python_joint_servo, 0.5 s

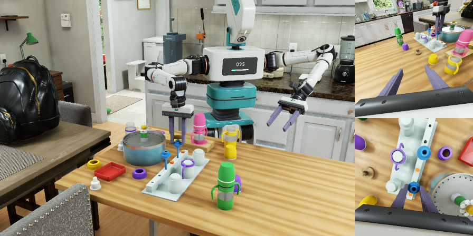R joints 93 59 -91 73 -89 92 45, 523 -442 119, 0 0 -100, -51 -86 0, 40. L joints 112 41 -131 107 -29 5 -54, 544 28 156, 40 -75 -53, -88 -47 0, 75. Torso joints 394. Base. Camera 1866 -760 715, -92 22 -33, 23 97 0
right.servo_j([1.618, 1.027, -1.580, 1.276, -1.558, 1.608, 0.786])
right.gripper.move(0.040)
left.servo_j([1.947, 0.712, -2.281, 1.860, -0.501, 0.085, -0.941])
left.gripper.move(0.075)
torso.move(0.394)
base.move(0.000, 0.000, 0.000)

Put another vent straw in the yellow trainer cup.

right.servo_j([1.624, 1.027, -1.578, 1.275, -1.557, 1.616, 0.786])
right.gripper.move(0.013)
